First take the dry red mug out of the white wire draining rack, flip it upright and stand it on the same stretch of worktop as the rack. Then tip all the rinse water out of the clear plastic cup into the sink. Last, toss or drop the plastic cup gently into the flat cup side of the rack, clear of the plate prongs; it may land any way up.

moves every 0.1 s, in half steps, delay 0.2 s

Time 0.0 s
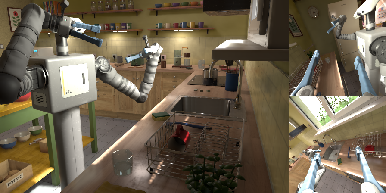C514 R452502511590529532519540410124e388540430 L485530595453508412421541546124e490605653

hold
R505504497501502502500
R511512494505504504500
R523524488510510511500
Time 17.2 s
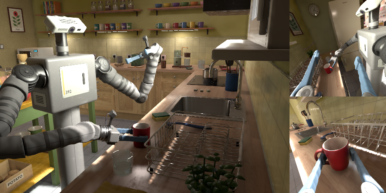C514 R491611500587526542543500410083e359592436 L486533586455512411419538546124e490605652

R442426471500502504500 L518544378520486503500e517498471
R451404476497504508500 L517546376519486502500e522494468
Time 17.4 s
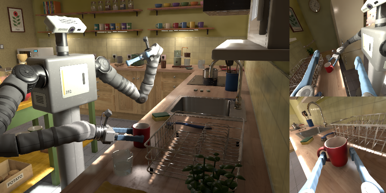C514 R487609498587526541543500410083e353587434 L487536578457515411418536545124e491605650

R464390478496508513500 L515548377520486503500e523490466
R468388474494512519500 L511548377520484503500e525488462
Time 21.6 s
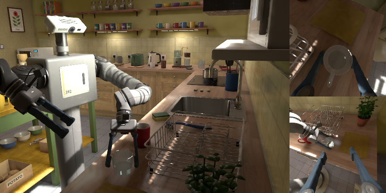C514 R438571424573568508510500401083e311545438 L478618445499583444400500502077e495576561

L503472505500498500497
L506452511
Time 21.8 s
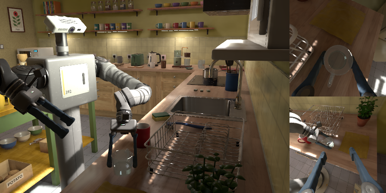C514 R438571424573568508510500401083e311545438 L478618445499583444400500502077e495576561

L509436518500496500500
L516418526500492500500
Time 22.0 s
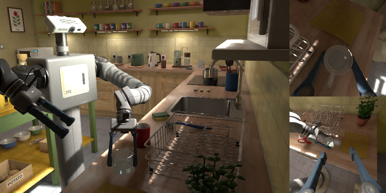C514 R438571424573568508510500401083e311545438 L478615445499583444400500502077e496574562

L519404537500490500500
L525396548500488500500
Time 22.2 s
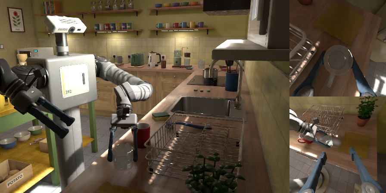C514 R438571424573568508510500401083e311545438 L479609447500583444400500500077e498570563

L532394558500484500500
L537398567500482500500
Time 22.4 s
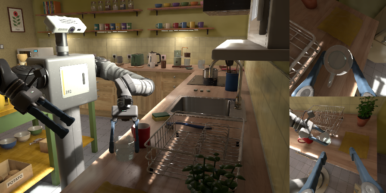C514 R438571424573568508510500401083e311545438 L481598451502583444400500496077e501565565

L542404577500480500500e537446550
L548418588502476499500
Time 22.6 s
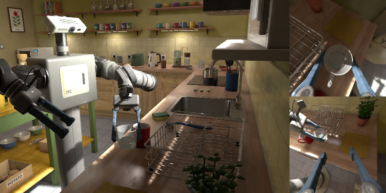C514 R438571424573568508510500401083e311545438 L484591456505583444400500492077e505559569

L555434598503472501500
L560452607503470501500
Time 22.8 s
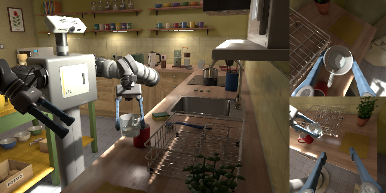C514 R438571424573568508510500401083e311545438 L487582463508582444401500485077e508555575

L561468613501470502500
L562482616500468500500
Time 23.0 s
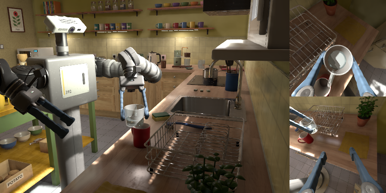C514 R438571424573568508510500401083e311545438 L492577471513583445403500477077e512551582

L563492618502468499500e528494598
L565498617503468501500
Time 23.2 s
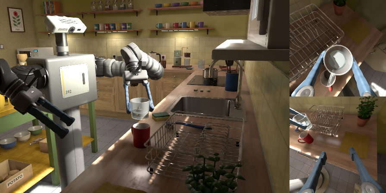C514 R438571424573568508510500401083e311545438 L497574482518583446405500468077e515550591

L563500618503468501500
L563502618503466501500
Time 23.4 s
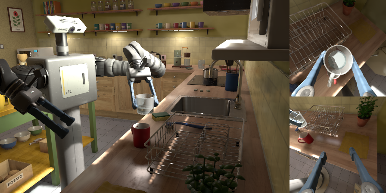C514 R438571424573568508510500401083e311545438 L503573492524582448409500459077e517550600

L563500618502466499500
L565502617502468499500
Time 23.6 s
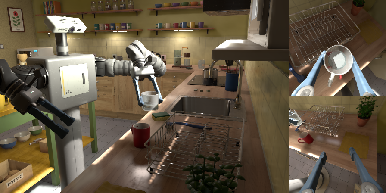C514 R438571424573568508510500401083e311545438 L510573505529583452415500448077e519549609

L564502620501468502500
L563502618501468502500
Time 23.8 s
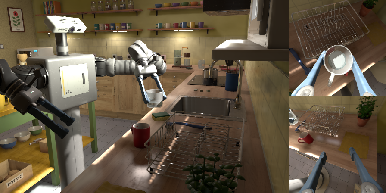C514 R438571424573568508510500401083e311545438 L515573516534582455421500439077e519549618

L562502619503468501500
L561506619502468499500
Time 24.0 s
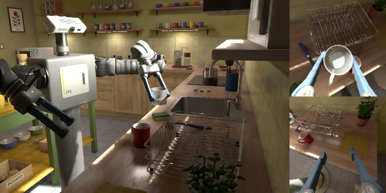C514 R438571424573568508510500401083e311545438 L521573527538583458427499432077e518549628

L563508618502468499500
L562512616500468500500
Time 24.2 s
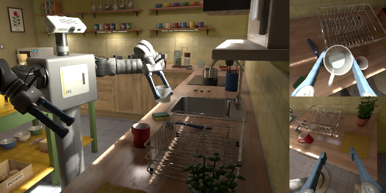C514 R438571424573568508510500401083e311545438 L525573535541583462432500426077e516548638

L562512616500468500500
L561518617502468499500
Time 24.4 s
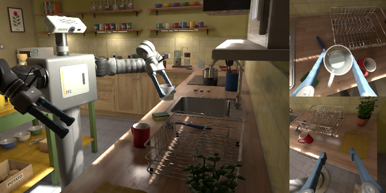C514 R438571424573568508510500401083e311545438 L531574545545583466440500420077e514549647

L561520617503468501500
L560524615503468501500
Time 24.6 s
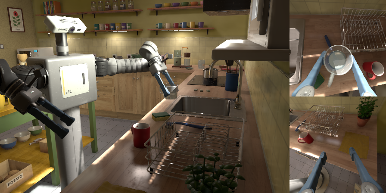C514 R438571424573568508510500401083e311545438 L536576556548583470448499415077e510549656

L560526615500468500500
L560528615500468500500
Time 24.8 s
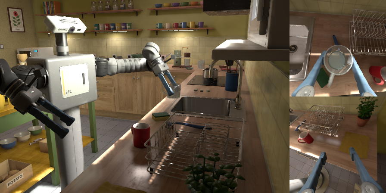C514 R438571424573568508510500401083e311545438 L543578569551583477459500409077e506550663

L560528615500468500500
L559528614502468499500
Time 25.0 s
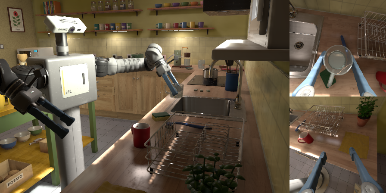C514 R438571424573568508510500401083e311545438 L548581579553583482468499405077e502550670

L558528616502468499500
L558530616502468499500
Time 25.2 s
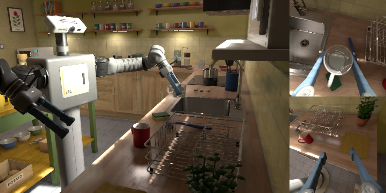C514 R438571424573568508510500401083e311545438 L552583587554583485475499403077e497550676

L558530616500468500500
L559528614500468500500
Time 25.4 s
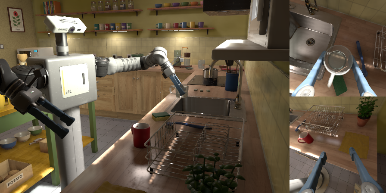C514 R438571424573568508510500401083e311545438 L559586600555583493487500401077e493549681

L557528615500468500500
L555528611502470499500
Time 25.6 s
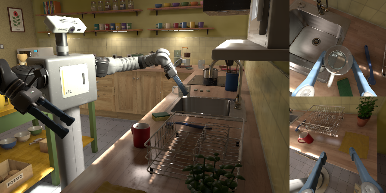C514 R438571424573568508510500401083e311545438 L563588608556583497494500400077e489548684

L551526604502472499500
L544522590502476499500
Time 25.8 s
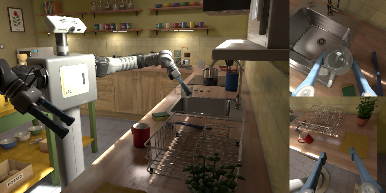C514 R438571424573568508510500401083e311545438 L569591621556583503507500400077e486548687

L537518576500480500500
L528514558500484500500
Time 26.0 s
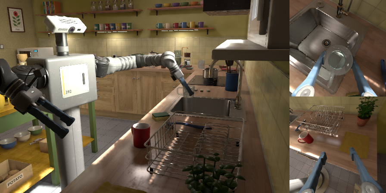C514 R438571424573568508510500401083e311545438 L573593629555583508514500401077e485547688

L521510541500488500500
L512506523
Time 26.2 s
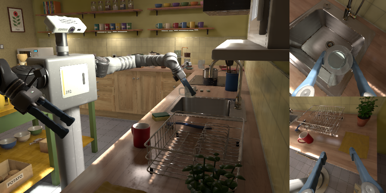C514 R438571424573568508510500401083e311545438 L576595634555583510519500402077e484547689

L506502511
hold
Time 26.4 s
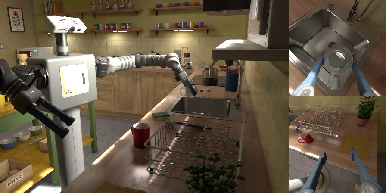C514 R438571424573568508510500401083e311545438 L578596638554583512522500402077e484547689

hold
hold
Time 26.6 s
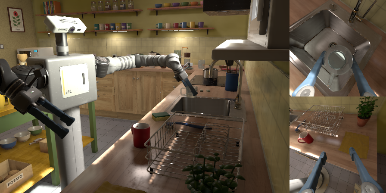C514 R438571424573568508510500401083e311545438 L578596638554583512522500403077e484547689

L498498496496498502500
L496498493491496505500
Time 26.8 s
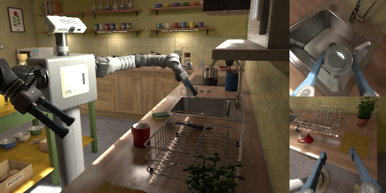C514 R438571424573568508510500401083e311545438 L578596638554583512522500403077e484547689

L494498489482494509500
L494500488473492514500
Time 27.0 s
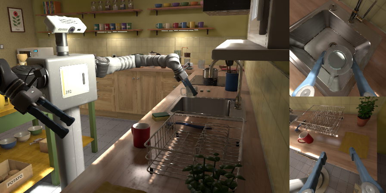C514 R438571424573568508510500401083e311545438 L578596638554584512523499403077e484547689

L492500484468492517500
L493500481463490519500
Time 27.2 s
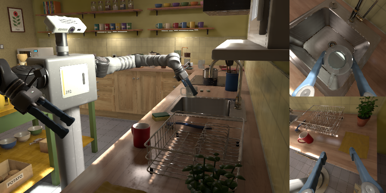C514 R438571424573568508510500401083e311545438 L577596637550586506526492404077e484547689

L492498480461488520500
L492498480460488518500
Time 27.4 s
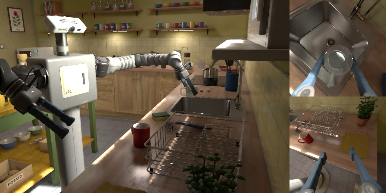C514 R438571424573568508510500401083e311545438 L576596636546589500528485405077e483546689

L492498480460488518500
L493498479460490518500
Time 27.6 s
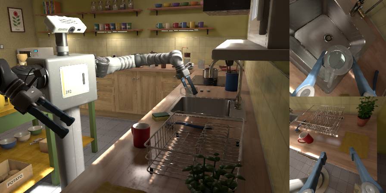C514 R438571424573568508510500401083e311545438 L576596634541591491533476409077e483546689

L495496478457490518500
L495496478457490518500
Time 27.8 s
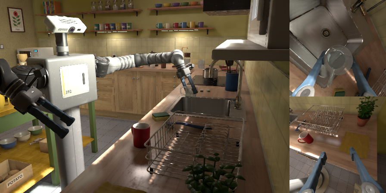C514 R438571424573568508510500401083e311545438 L575596632536591481538467414077e482546690

L495496482458488515500
L496496484458488515500
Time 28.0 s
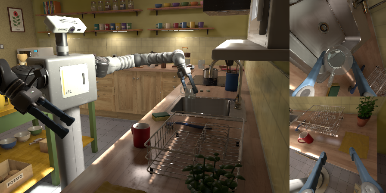C514 R438571424573568508510500401083e311545438 L575596630532590470543458420077e482546690

L498496488458488515500
L500496487457488513500
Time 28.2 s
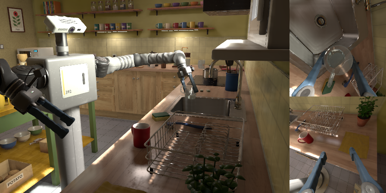C514 R438571424573568508510500401083e311545438 L574595628529587459548450428077e481545691

L501496488457488513500
L503496492456488511500
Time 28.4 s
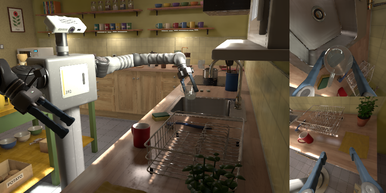C514 R438571424573568508510500401083e311545438 L574595627527582449553443437077e480545692

L503494496456488511500
L504494500455488510500
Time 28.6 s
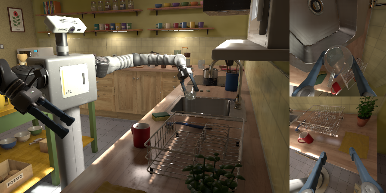C514 R438571424573568508510500401083e311545438 L574595626526574437558437449077e479545692

L505492502455488510500
L505492504455490510500
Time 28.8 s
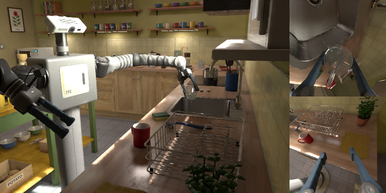C514 R438571424573568508510500401083e311545438 L575594625526565429562432460077e478545693

L506492508455490510500
L506494511456488507500
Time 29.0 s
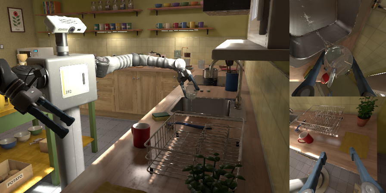C514 R438571424573568508510500401083e311545438 L575594626527558423564430469077e477545693

L506494512455488505500e496514502
L506492512455488505500
